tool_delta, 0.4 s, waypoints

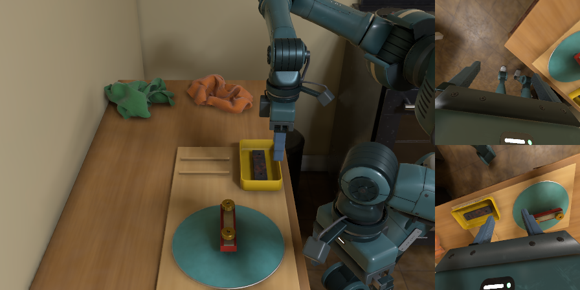R 126 567 821, -1 100 0, -11 0 -99, 58. L 181 559 448, 0 100 0, -44 0 90, 110. Base. Camera 752, 0 57 82, 100 1 0

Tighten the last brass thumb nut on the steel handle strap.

R507494497500500491503 L500500500 B500500500
